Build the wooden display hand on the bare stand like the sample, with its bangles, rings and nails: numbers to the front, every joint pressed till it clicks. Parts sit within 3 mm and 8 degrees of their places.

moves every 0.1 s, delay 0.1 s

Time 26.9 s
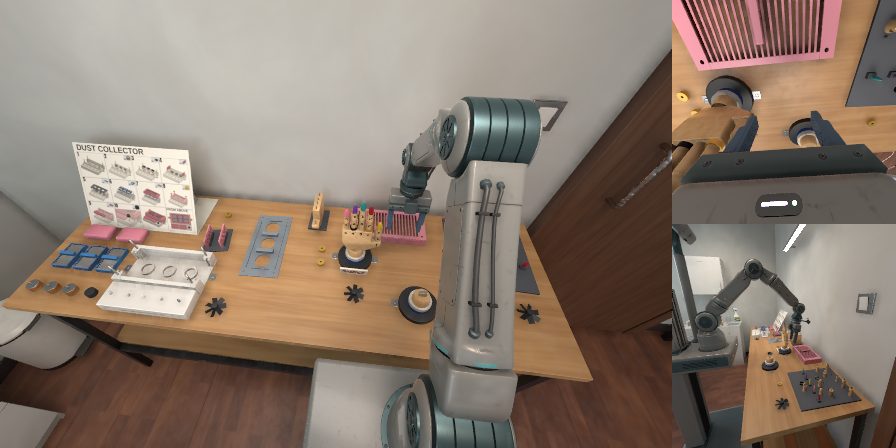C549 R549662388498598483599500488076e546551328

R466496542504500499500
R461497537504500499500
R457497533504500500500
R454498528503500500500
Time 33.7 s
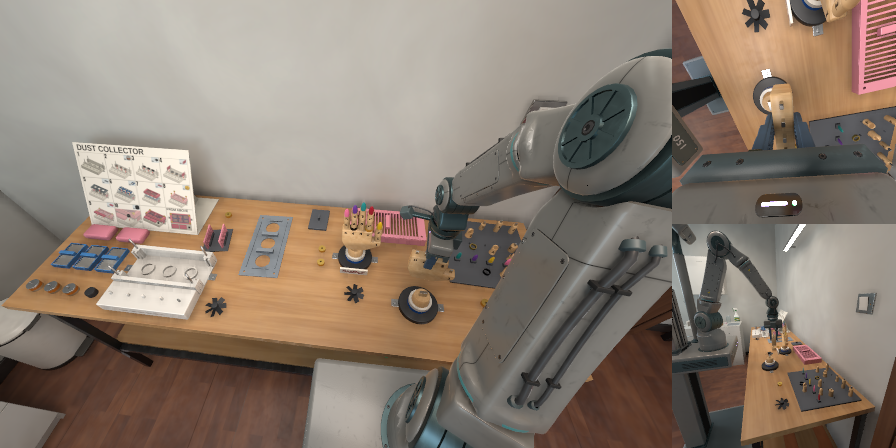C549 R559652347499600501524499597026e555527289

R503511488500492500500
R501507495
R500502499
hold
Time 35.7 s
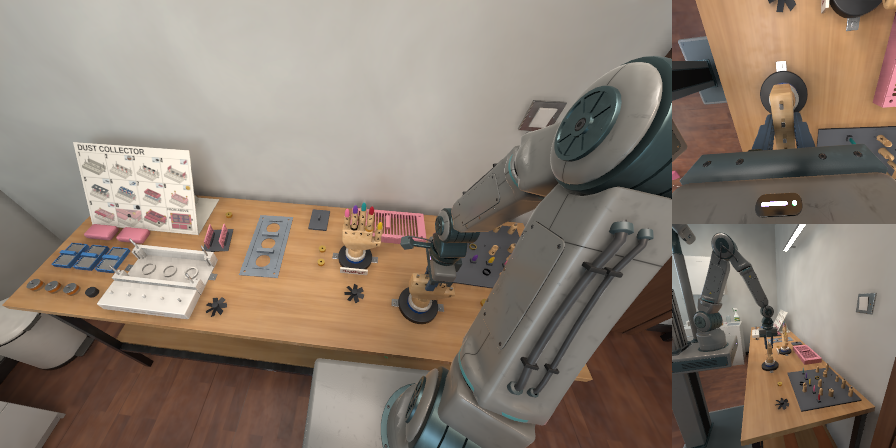C548 R561664341500600501512499599026e559530296

hold
hold
R501506499
R501500500
R501498499
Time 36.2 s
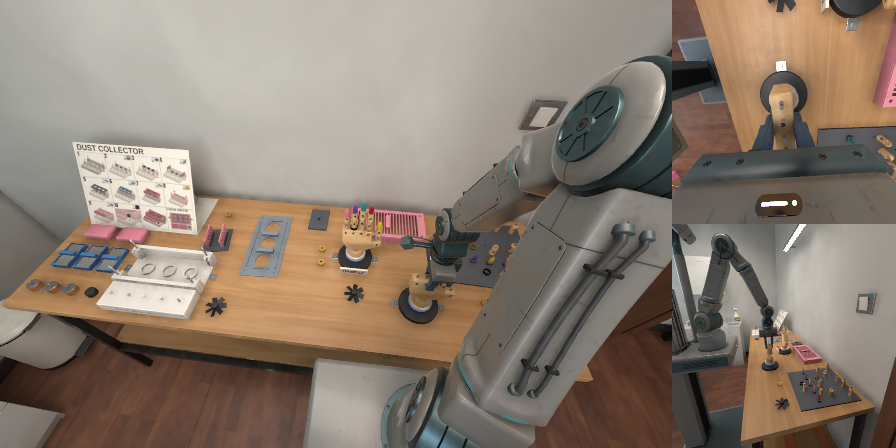C549 R560664341500600501512499599026e559530295

hold
hold
R501498500500500500511
hold
hold
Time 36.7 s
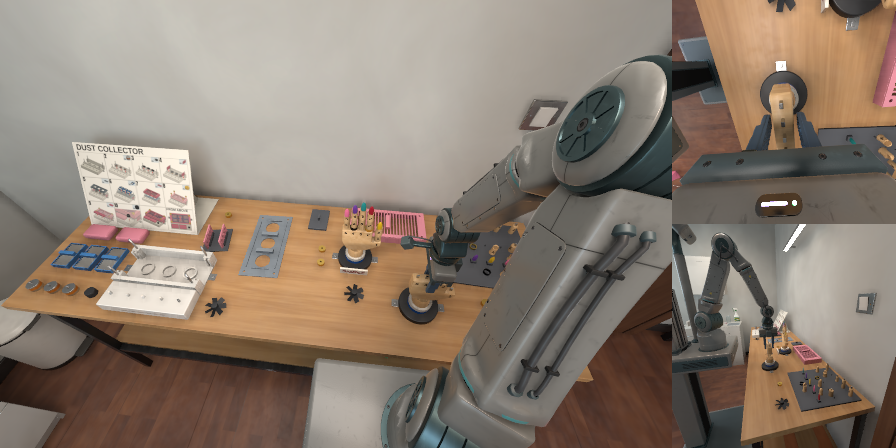C549 R560664341500600501512499599037e559530295

R500500500500499500500
R500499500
R500493499
R500486499
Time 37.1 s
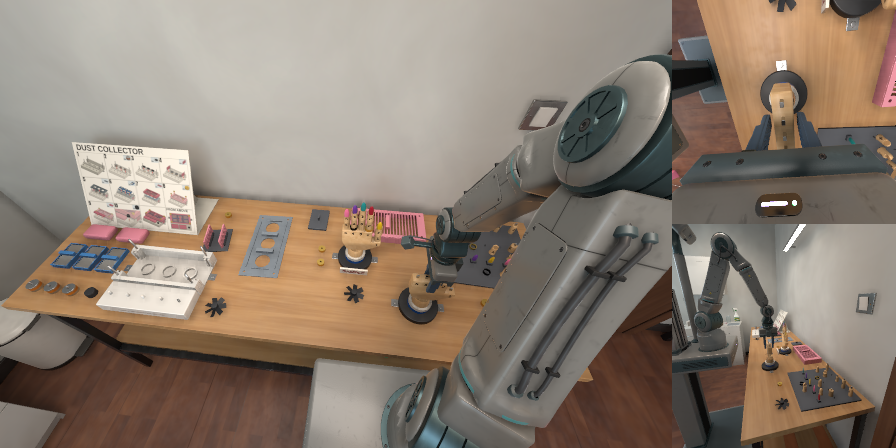C549 R561663340500600501511499599037e559530294

R499477500
R500469500
R500464500
R500463500
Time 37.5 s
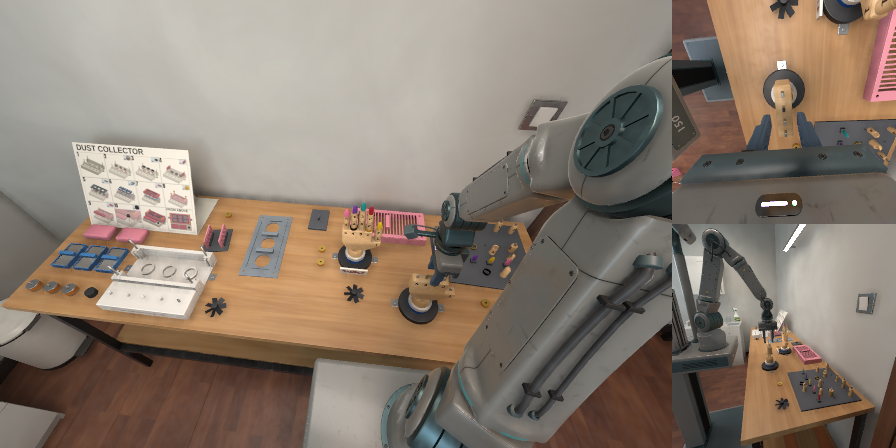C549 R561652340500600501511499599037e555526286

R500466500
R500473500
R500484501
R500493501
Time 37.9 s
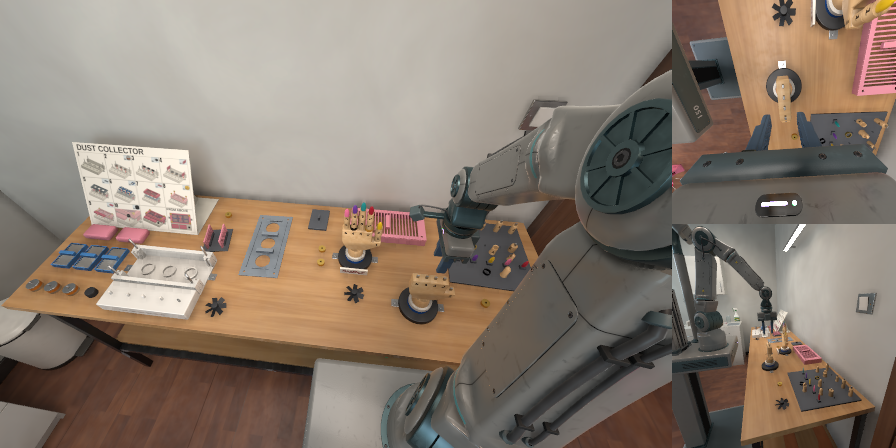C549 R560638340500600501511499599037e548522275

hold
hold
hold
B497500504
B488500515
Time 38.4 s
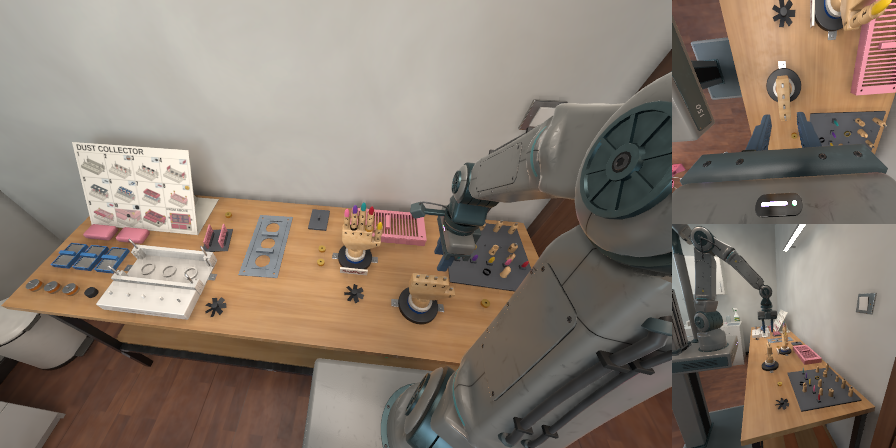C549 R560638340500600501511499599037e547522274

B475499532
R499499497 B463498549
B454497560
R499500499 B448497565
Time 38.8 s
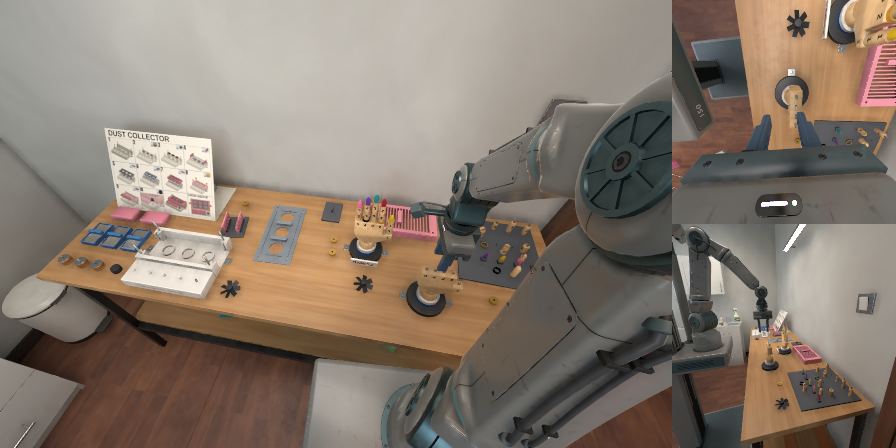C549 R560638340500600501511499599037e547522274

B446497567
B447497565
B452497560
R501500501 B461498550
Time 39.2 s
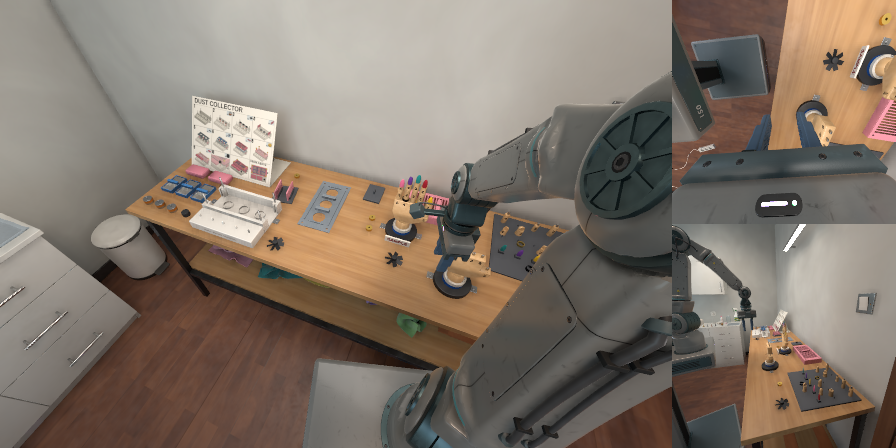C549 R560638340500600501511499599037e547522274

B472499535
B484499518
B493500502
R501500501 B490500487
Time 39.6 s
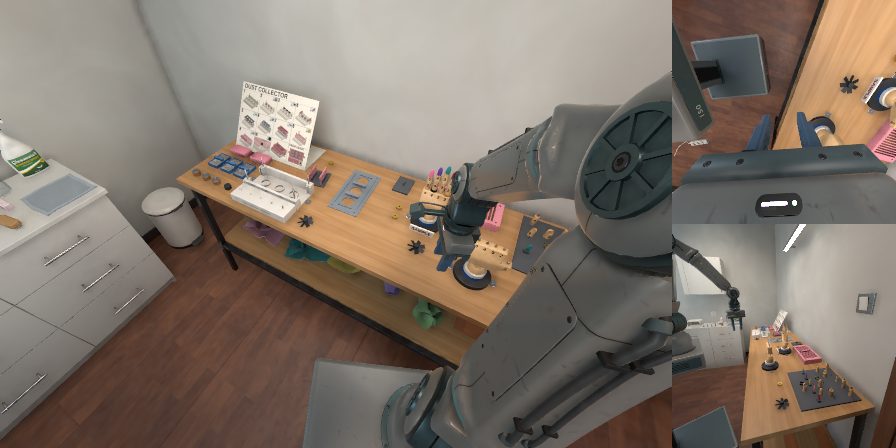C548 R560637341500600501511499599037e547522274

B479500471
R501499497 B465501455
B455502442
R501500499 B448503433
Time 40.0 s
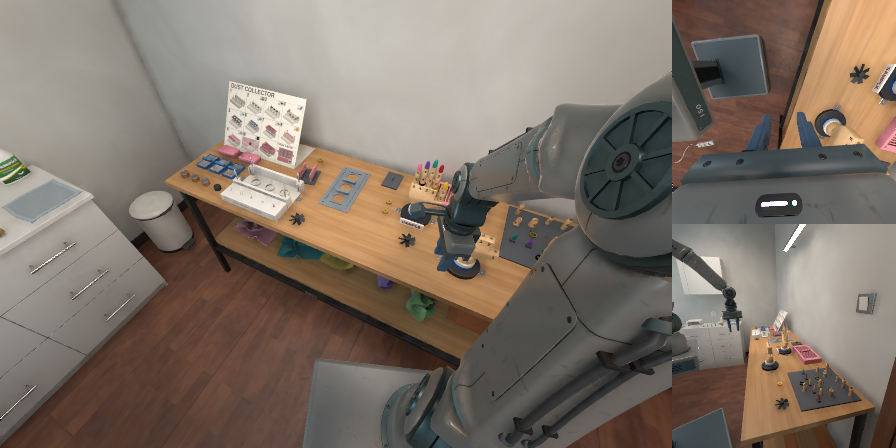C549 R560638340500600501511499599037e547522274

B444504428
R500500499500501500500 B443504427
B445504430
R500500501 B450503437
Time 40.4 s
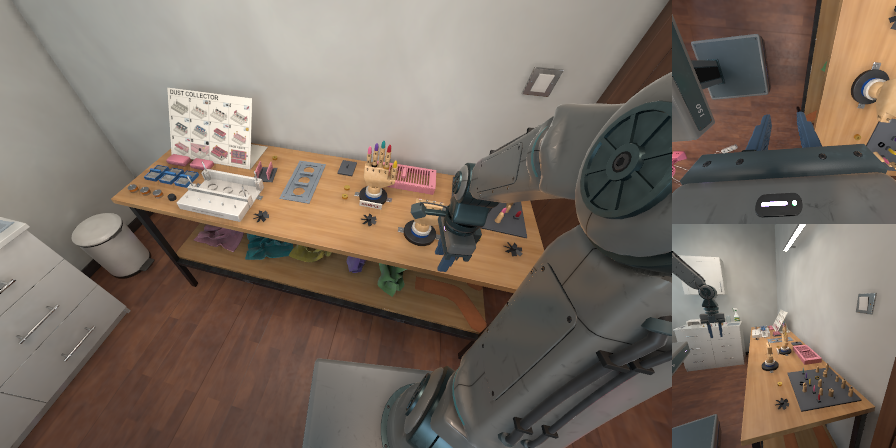C549 R561638340500600501512499599037e547522274

B457503446
B467502459
R499500501 B478501474
B491501490
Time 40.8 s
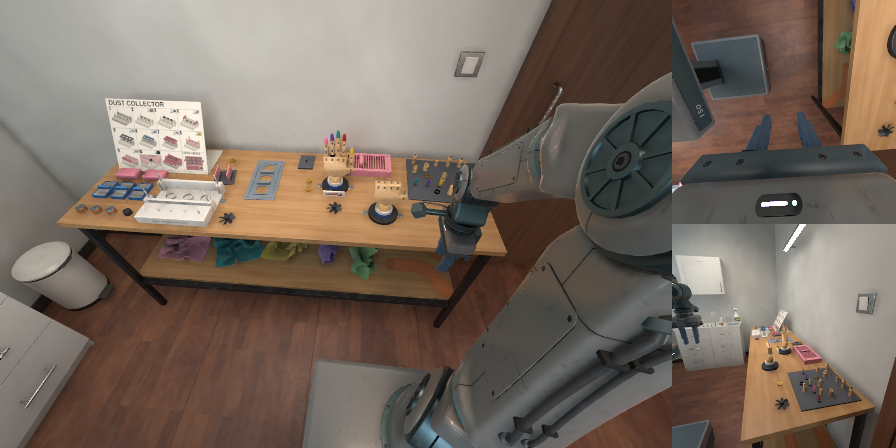C548 R561637341500600501512499599037e547522275

R498501501500499500500 B505501492
R499501502 B519500480
R501501502499500500500 B531500460
B541498444
